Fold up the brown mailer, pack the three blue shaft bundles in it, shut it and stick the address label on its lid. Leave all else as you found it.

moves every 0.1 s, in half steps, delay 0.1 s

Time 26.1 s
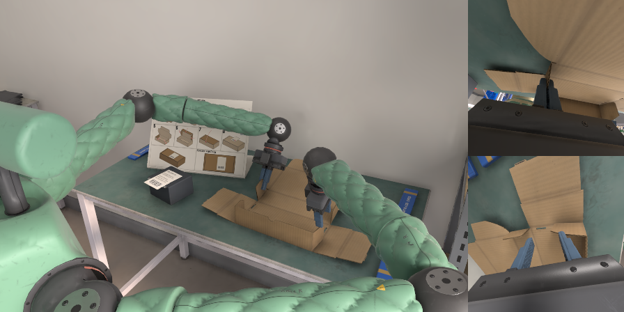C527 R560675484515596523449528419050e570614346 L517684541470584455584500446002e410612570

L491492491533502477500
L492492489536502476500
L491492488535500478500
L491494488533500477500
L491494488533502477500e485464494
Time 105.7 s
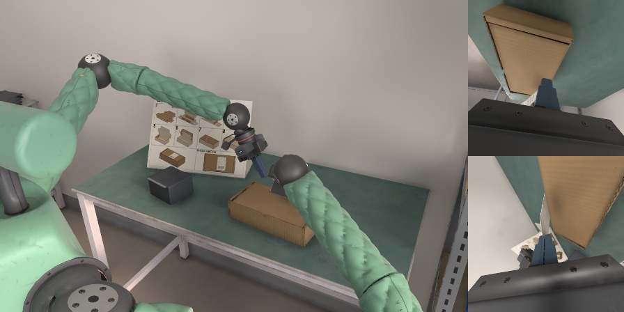C527 R529652504497558581461574446000e571651344 L520663527540588476557497582000e379580569

R504534497 L502500496
R496544486 L521510482
R486540476e495520479 L546522466
R480544473e495522475 L561528454
R483546477e494524481 L566526449
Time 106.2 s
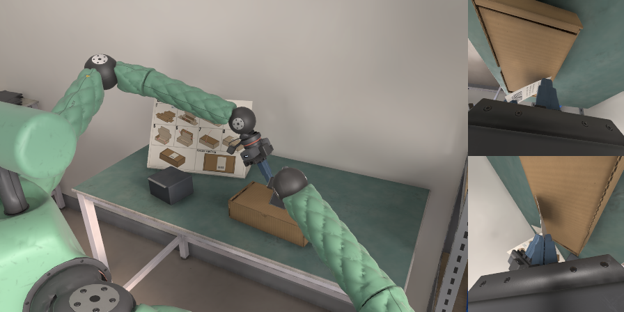C527 R529661501497558582461574446000e570655340 L526666522540588475557497582000e385581568

R486544483e494524485 L561522454
R491538491 L550524461
R493524496 L532526474
R496508500500498500514 L513528489
L501520498
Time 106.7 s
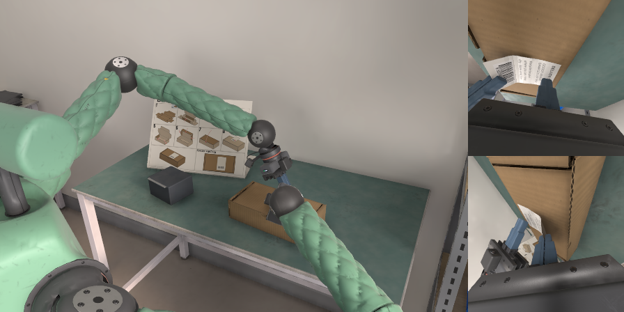C527 R527671498496558582461574446000e568659336 L539674513540588476557497582000e402583563

hold
hold
hold
hold
R497498501
hold
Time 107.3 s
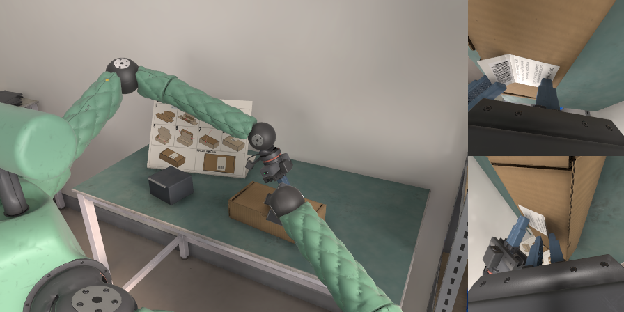C527 R527671498496558582462574445014e568660336 L539675513540588476557497582000e403584563

hold
R502474467492506498500
R508452434484510496500
R522442417480512496500
R535448419478512495536 L496504498
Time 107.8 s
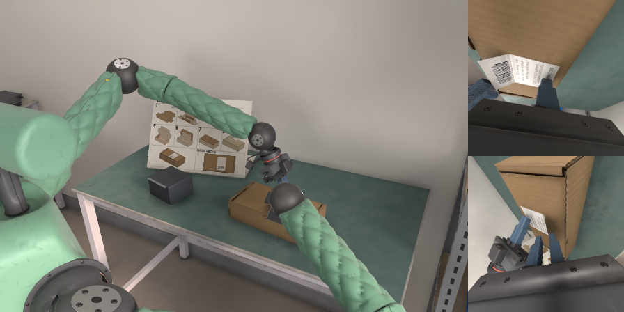C527 R528667491500562579460572443014e568655332 L539675513540588476557497582000e403583563

R547450425478512495500e494448451 L496492498e508502498
R553448427478512495500e493446453 L492480493
R552446433480510496500 L481478476
R549442438480510496500 L468490462
R543446446481510497500 L475510471
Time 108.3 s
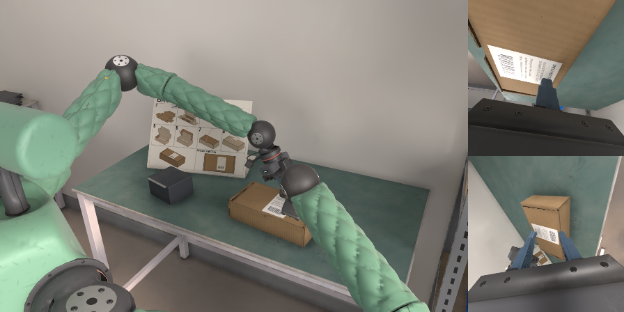C527 R540654472510575566457562435050e567642318 L538672511540588476556497582000e402580563

R534452457486508497500 L489522487
R521472477492504498500 L498520499
R507490495496502500500 L497504501
L496492500
L491480495
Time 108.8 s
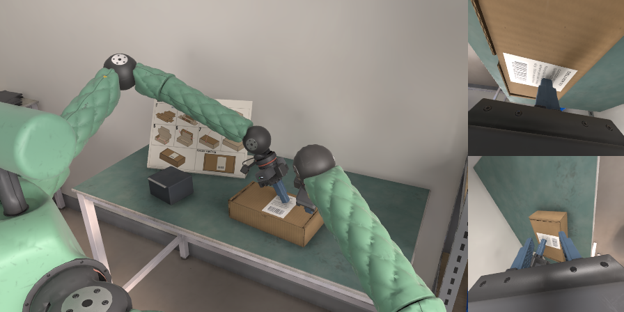C527 R548645463514581557454556431050e566636315 L535675507540588476557497582000e402580562

L481478476
L471490461e503486490
L478510470e514496491
L489522487
L497518501
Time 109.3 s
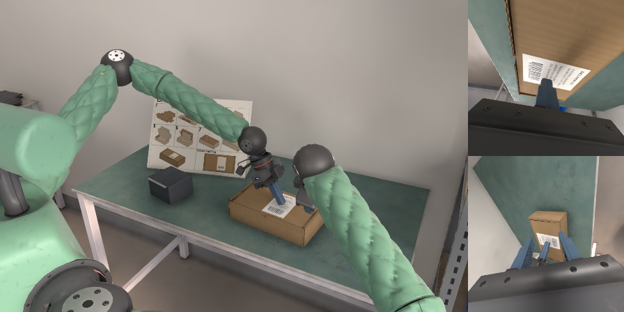C527 R547645463514581557454556431050e566636315 L531673501540588476557497582000e401576561

L496506503
L496492500
L493480496
L483480477e507472483
L471492461e515440460
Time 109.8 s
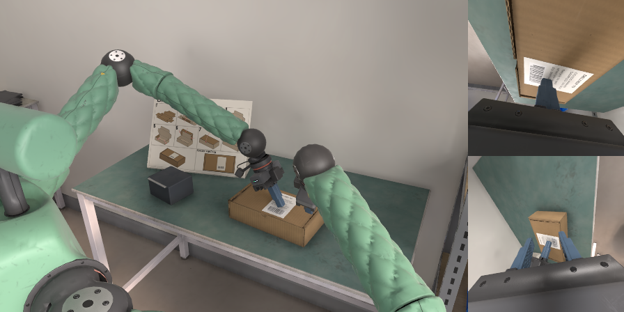C527 R548646464514581556454556431050e566636315 L531674501540588475557497582000e401576561

L476508469e523452462
L487520486e524486481
L497518501e519512499
L498508504
hold
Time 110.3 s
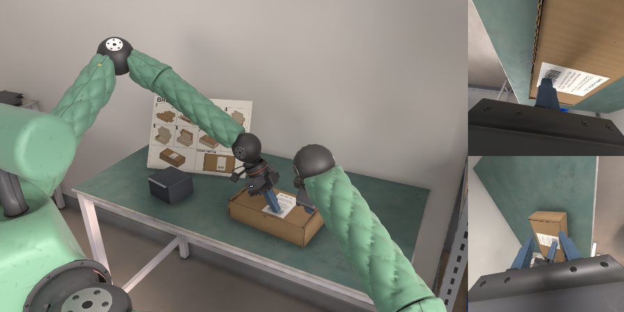C527 R548645463514581557454556431050e566636315 L527675495540588476556497582000e403566554

hold
hold
hold
L484470509500500500540
L467434519500500500540
L443420530500500500540
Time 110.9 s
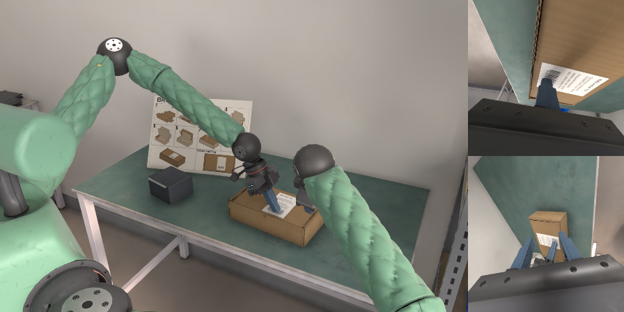C527 R548646464514581557454556431050e566636315 L526674496540588475557498582001e401566555

L424434539502500501527e412492525
L417446544e409500526
R498498499 L416448546e402506526
L415450547e399516527
L419450545e402518522
